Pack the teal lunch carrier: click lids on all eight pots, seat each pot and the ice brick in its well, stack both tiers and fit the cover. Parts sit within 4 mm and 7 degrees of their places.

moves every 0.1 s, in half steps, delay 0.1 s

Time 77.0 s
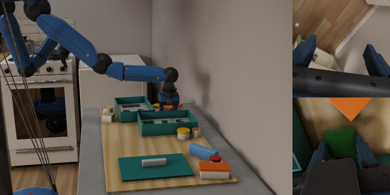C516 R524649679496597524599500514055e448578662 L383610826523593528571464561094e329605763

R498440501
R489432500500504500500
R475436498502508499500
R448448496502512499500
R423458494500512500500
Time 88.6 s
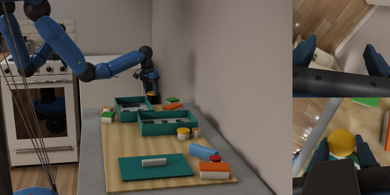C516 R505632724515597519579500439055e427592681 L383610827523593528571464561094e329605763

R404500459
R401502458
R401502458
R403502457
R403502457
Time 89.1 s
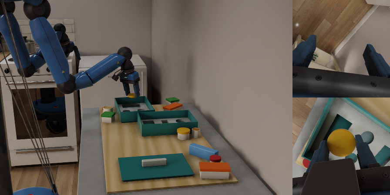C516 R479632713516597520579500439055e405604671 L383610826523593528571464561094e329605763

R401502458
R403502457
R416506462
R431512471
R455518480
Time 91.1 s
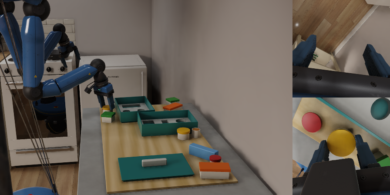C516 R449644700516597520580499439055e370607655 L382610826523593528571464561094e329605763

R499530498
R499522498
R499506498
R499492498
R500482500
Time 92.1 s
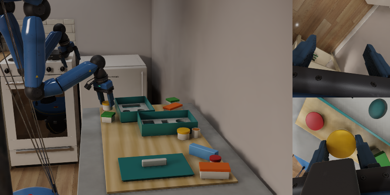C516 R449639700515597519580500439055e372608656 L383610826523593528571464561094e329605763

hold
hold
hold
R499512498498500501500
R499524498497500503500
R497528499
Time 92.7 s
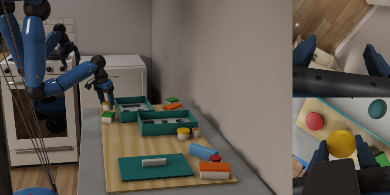C516 R449640700514597519580500439055e372608656 L383610826523593528571464561094e329605763

R500524500
R500518500
R499510498500500500514
hold
R497500499498500501500
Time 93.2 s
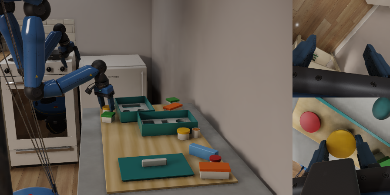C516 R449645700514597518580500439055e371607656 L383610826523593528571464561094e329605763

R500498500
hold
hold
hold
hold
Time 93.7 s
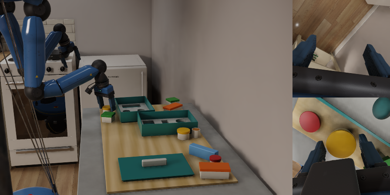C516 R449645700513598518580500439069e371607656 L383610826523593528571464561094e329605763

hold
R500486500
R500470500
R498454501500496500500
R499442507500492500490
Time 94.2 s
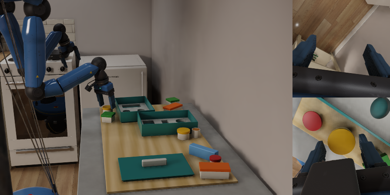C516 R449641700513598518580500440069e372608656 L383610826523593528571464561094e329605763

R492452523500488500500
R486472543502486499500
R481496563502484499500
R477516573502480499500
R480536561502480499500
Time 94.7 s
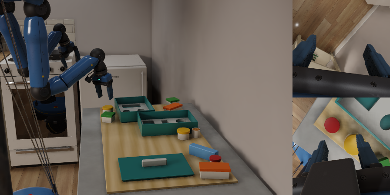C516 R445633711512597520587500451059e377608658 L383610826523593528571464561094e329605763

R485548541502484499500
R492544521503488501500
R497532508503492501500
R500518500502496499500
hold
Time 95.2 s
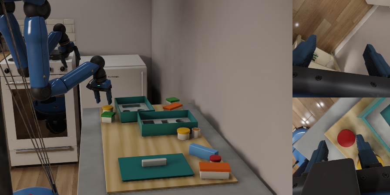C516 R443644720509597522593500462059e378608658 L383610826523593528571464561094e329605763

hold
hold
R509502496
R515506496
R512518497498500501500
R504528498
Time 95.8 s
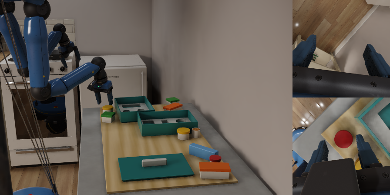C516 R444645719509597523593500462059e378608658 L383610826523593528571464561094e329605763

R500526500
R500516500500500500460
R499510498500500500460
R500506500502500499460
R500504500
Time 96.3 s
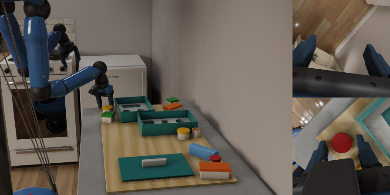C516 R445650719509597522593500462059e377608658 L383610826523593528571464561094e329605763

R500502500500500500460
R500500500500500500490
R500500500500500500490
R500500500500500500490
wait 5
R500486500
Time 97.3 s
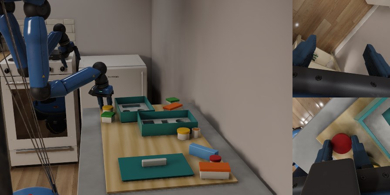C516 R445651719509597523593500463041e377608658 L383610826523593528571464561094e329605763

R500470500500502500500
R502446499
R504424498500504500500
R507408497500506500500
R512404493501506497500
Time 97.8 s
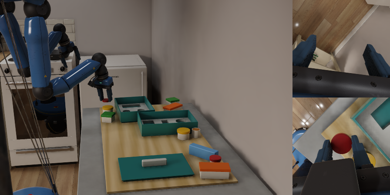C516 R446637718510597523592500460041e379608659 L383610826523593528571464561094e329605763

R523414488505504491500
R535432485510504487500
R549460477509504490500
R563482469502504495500
R577496462499506498500
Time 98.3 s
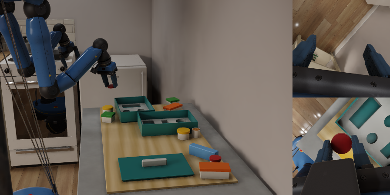C516 R455619714519594528590495456041e386608664 L383610826523593528571464561094e329605763

R591500459497506499500
R597500456496506502500
R596500454494506502500
R596500454495506504500
R596498454495506504500
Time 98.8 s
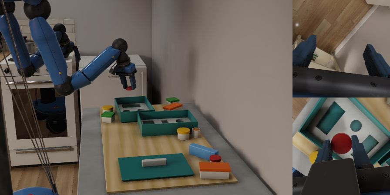C516 R481619702518595524587496452041e403605667 L383610826523593528571464561094e329605763

R594498455496506506500
R594500455497506508500
R596500454496506506500
R596498454497506503500
R596498454500506500500
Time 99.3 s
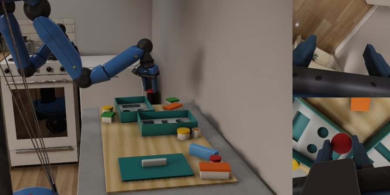C516 R507619689512597521585501447041e426596667 L383610826523593528571464561094e329605763

R596500454499506498500
R596500454499506498500
R595498457499508498500
R584498462
R571500467499504498500
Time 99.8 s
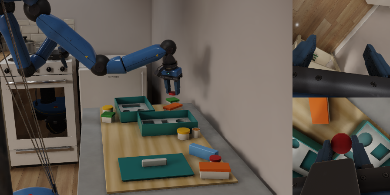C516 R533618676513597520581501442041e446580663 L383610826523593528571464561094e329605763

R551500476499504498500
R531498487
R514498496
hold
hold
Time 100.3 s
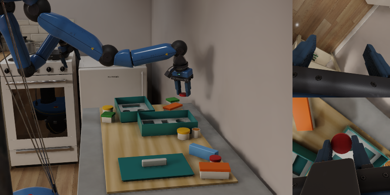C516 R543618671514597519580500441041e455569660 L383610826523593528571464561094e329605763

R500500500
hold
B498496500
B494489500
B489480499
B485473499
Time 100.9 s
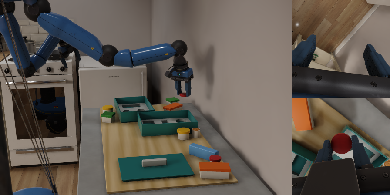C516 R544618670514597519580500441041e456569658 L383610825523593527571465561094e329605760

B483468499
B481464499
B479461499
B478461499
B479461499
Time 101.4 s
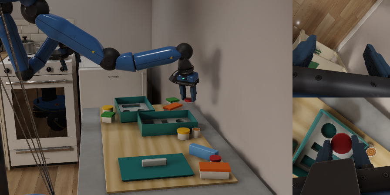C516 R547619647514597519580500440041e459569636 L388610803523593527571464560094e333605740

B480463499
B482467499
B485473499
B489479499
B492487499
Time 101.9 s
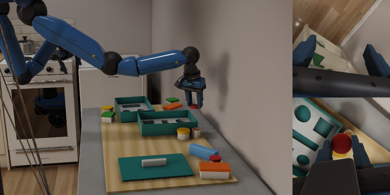C516 R551619624514597520580501440041e463569614 L392609781523593528571464560094e337605718

B497494500
hold
hold
hold
hold
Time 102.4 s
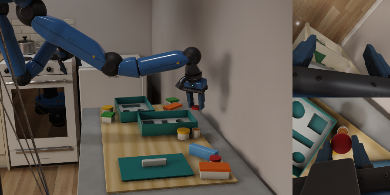C516 R551618621514597519580500440041e463569610 L392610778523593527571464560094e338605714

hold
R499502498 L499502498
R500514500e500516500 L500516500e500516500
R499532503e500534500 L499532503e501534502
R499544503e500542500 L501544502e499542498
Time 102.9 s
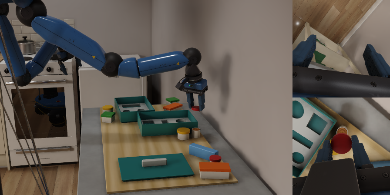C516 R551620620514597519580500440041e463570610 L393611777523593527571464560094e338606714

R500548500e500540500 L500548500e496542495
R501546497e500540500 L499546498e496540495
R499540498e500540500 L499538498e500540500
R500526500e500540500 L500526500e505538507
R498510501e500524500 L501512502e505524507
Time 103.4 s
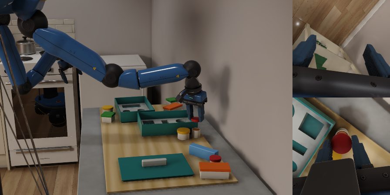C516 R551633621514597519580500440041e463582610 L392624777523593527572464560094e337618713

hold
hold
hold
hold
R502512499
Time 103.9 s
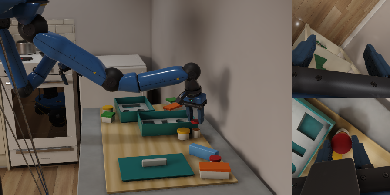C516 R551634621514597519580500440041e463585610 L393625777524593527571464560094e338621714

R503524501
R500526500
R500524500
R500520500
R500516500
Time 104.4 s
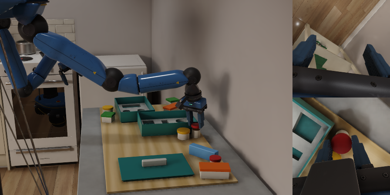C516 R552640621514597519580500440041e463585610 L393626777523593527572464560094e338621714

R500516500
R500516500
R500516500
R497518499
R497526499
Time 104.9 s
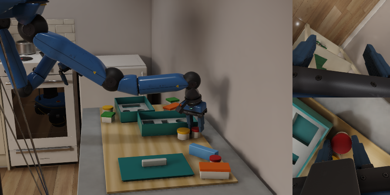C516 R552643621515597519580500440041e464584610 L392625777524593527571464560094e338621714

R497534499 L502500499
hold
hold
R497516499
R497502499
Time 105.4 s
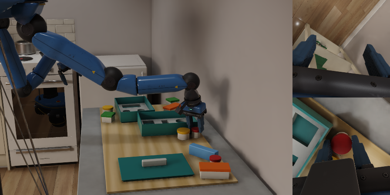C516 R552644621516597520580499440041e463584610 L392625777524593527571464560094e338621714

R497492499499500503500
R497480499
R498470501
R498470501
R498482501
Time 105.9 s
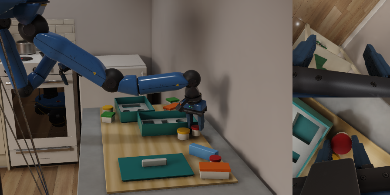C516 R552641621515597519580500440041e463585610 L393625777523593527572464560094e338621714

hold
hold
hold
hold
R500484500
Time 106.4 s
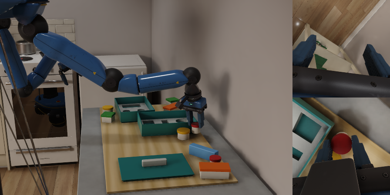C516 R552639621514597519580500440041e463585610 L393626777523593527572464560094e338621714

R500468500500502500500
R496446506500504500500
R488434514500504500500
R479442527500504500500
R467460540500504500500
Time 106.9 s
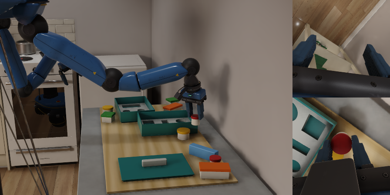C516 R551628622515597519578500438041e463585611 L393626777523593527572464560094e338621714

R455480558501506502500
R447492573501506502500
R439500581500506500500
R434500585500508500500
R434500585501508502500
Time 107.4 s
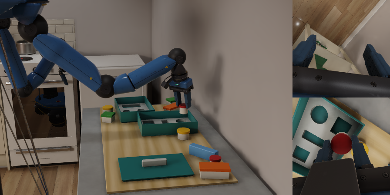C516 R538622639517597518575499434041e454595619 L392626777523593527572464560094e338621714

R435500587501506502500
R435500587500506500500
R436500584500508500500
R436500584501508502500
R436500584501506502500
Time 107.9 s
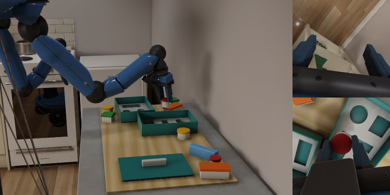C516 R520622663518597516569499428041e443603630 L392626777523593527572464560094e338621714

R434500585500506500500
R434500585502506499500
R438500583502506499500
R442504577500506500500
R454516561501506502500
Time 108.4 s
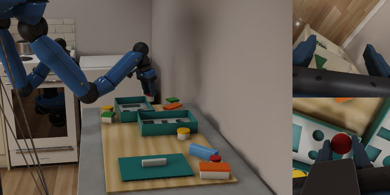C516 R502622687519597516565499424041e433607640 L392626777523593527572464560094e338621714

R468528542
R482532523500502500500
R492528508500502500500
R496516502
hold
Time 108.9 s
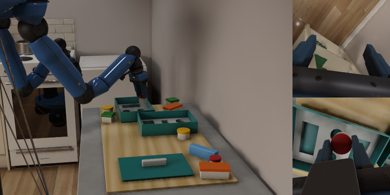C516 R494629698519597515562500421041e428608644 L392626777523593527572464560094e338621714

R500498500
hold
R500500500
R492506508
R487516516502502499500
R488532514
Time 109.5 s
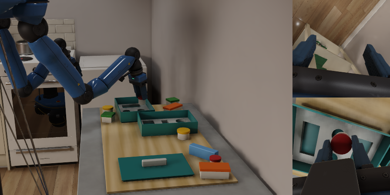C516 R493631699519597515561500421041e427609644 L392626777523593527572464560094e338621714

R492544508
R497540503
R500528500
R499522498
R500518500499500498513
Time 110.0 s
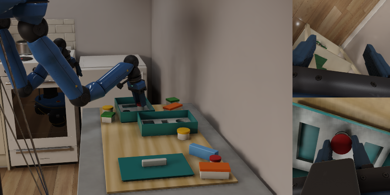C516 R492641701520597515561500421041e424611642 L392626777523593527572464560094e338621714

hold
R498498501
hold
hold
hold
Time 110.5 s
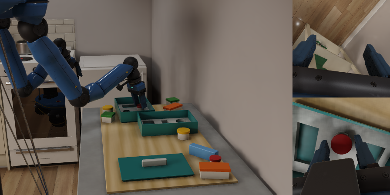C516 R491642701520597515561499421054e423611642 L392626777523593527572464560094e338621714

hold
hold
R500498500
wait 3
R499486498
R502472499
R513462499502502499500
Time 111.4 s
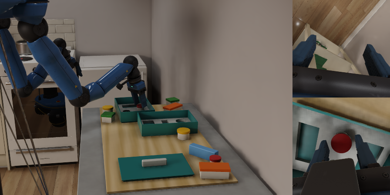C516 R492640701520597515561500421054e423611642 L392626777523593527572464560094e338621714

R529456496502506499522
R555458492500508500500
R580466488501510497500
R594476486501512497500
R598484486501512497500
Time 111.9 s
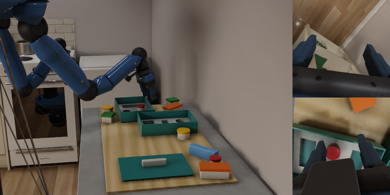C516 R506630699523596515555500417072e432605645 L392626777523593527571464560094e338621714

R600488485501512497500
R598492484501510497500
R586494487503510497500
R572496491501508497500
R551498493501506497500
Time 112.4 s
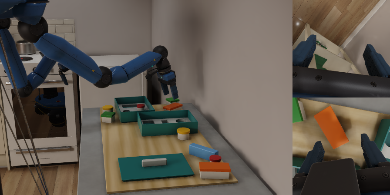C516 R532628695525596513546500411076e449591647 L392626777523593527572464560094e338621714

R531498495
R514500496
hold
hold
hold
hold
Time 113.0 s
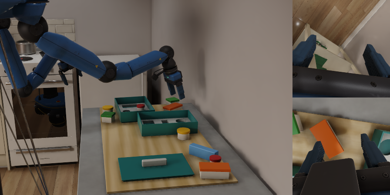C516 R538627694526596513545500411076e454585647 L392626777523593527572464560094e338621714

R499500503
hold
R501498502
hold
hold
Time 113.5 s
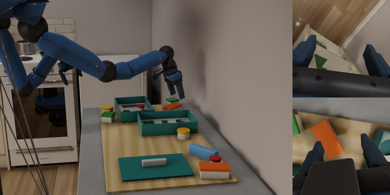C516 R538627694526596513545500411076e454584648 L392626777523593527572464560094e338621714

hold
B502504500
B507513500
B515526500
B521537500
B525545500
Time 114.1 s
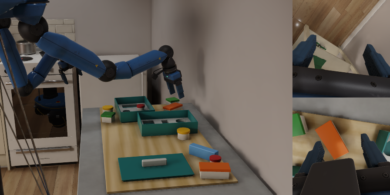C516 R538627699526595514545501411076e453584654 L392625782523593528572464560094e337621721

B527548499
B526546499
B522539500
B516528500
B509516499
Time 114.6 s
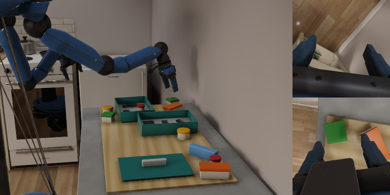C516 R533628730527596513545499411076e449584682 L387626813524593527572465560094e333621749

hold
hold
hold
hold
hold
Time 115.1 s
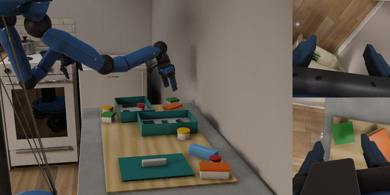C516 R533627732526596513544500410076e448584687 L387625816523593527572464560094e332621753

hold
L500500500
hold
hold
hold
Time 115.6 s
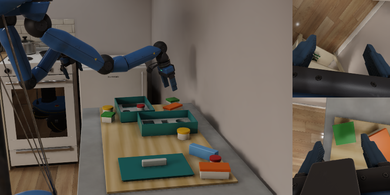C516 R533627733527596513545500410076e448584687 L387626817524593527572464560094e332621753

R506506499
R511516500
R511530500
R508540499
R504534498
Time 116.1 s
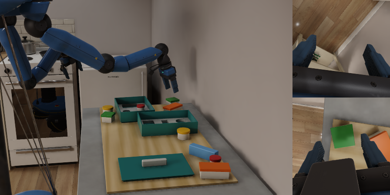C516 R534631733526596513544500410076e449583687 L387626817524593527572464560094e332621753

R502522499
R500512500
hold
hold
hold
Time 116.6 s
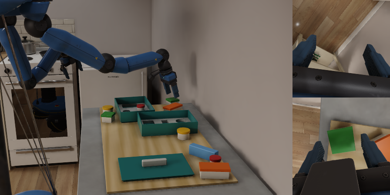C516 R535637733527596513544500410076e449583687 L387626816524593527572464560094e332621753

hold
hold
R500498500
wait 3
R497512499
R497526499
R497530499
R500524500500500500460
